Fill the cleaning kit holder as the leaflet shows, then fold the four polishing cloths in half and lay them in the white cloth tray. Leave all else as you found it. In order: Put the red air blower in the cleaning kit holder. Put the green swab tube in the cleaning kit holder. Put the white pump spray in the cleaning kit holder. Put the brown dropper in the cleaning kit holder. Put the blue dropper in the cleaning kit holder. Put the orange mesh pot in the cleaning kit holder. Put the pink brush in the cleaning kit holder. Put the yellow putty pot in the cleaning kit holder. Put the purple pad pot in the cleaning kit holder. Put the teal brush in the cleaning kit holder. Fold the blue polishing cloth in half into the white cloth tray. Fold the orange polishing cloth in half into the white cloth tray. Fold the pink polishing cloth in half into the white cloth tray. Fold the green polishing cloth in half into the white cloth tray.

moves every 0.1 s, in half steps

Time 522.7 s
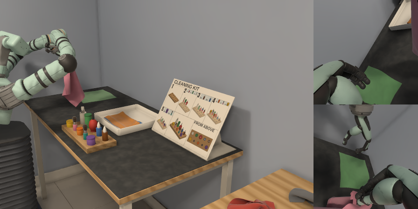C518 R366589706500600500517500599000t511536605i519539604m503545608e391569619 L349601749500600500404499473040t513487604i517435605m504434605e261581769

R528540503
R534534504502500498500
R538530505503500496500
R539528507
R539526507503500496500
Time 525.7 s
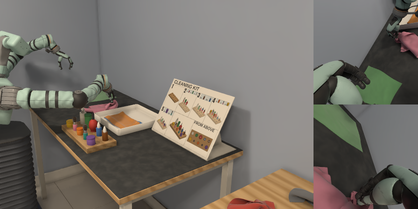C518 R428649718518598513515485598000t511536605i519539604m503545608e400615619 L349601749500600500404499473040t513487604i517435605m504434605e261581769

R518518503503502496500
R512510502
R506506499502500498500
hold
hold
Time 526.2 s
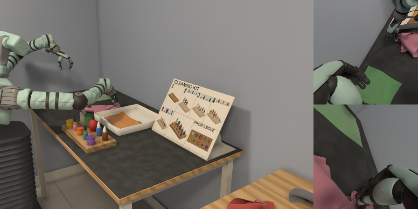C518 R432653719520597514515483597000t511536605i519539604m503545608e400617620 L349601749500600500404499473040t513487604i517435605m504434605e261581769

hold
Rt503511497i499497499m501491496
Rt502499499i500506501m501502497
Rt502486500i500518502m501513498
Rt501480499i500521501m501516497
Rt501480499i499517500m500514498
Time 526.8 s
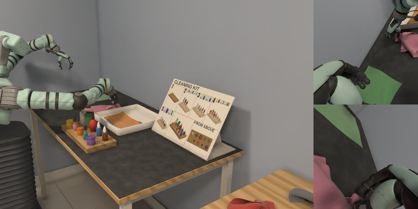C518 R432653719520597514515483597021t513524605i519557606m503558606e400617620 L349601749500600500404499473040t513487604i517435605m504434605e261581769

Rt500489499i499509499m500508499
Rm500503500
hold
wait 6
R498494498
R498490498
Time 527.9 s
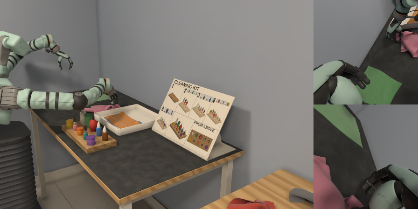C518 R432652719520597514515483597034t513516604i518562605m503563605e400617620 L349601749500600500404499473040t513487604i517435605m504434605e261581769

R498482498
R498476498
R498472498
R496468497
R495466495
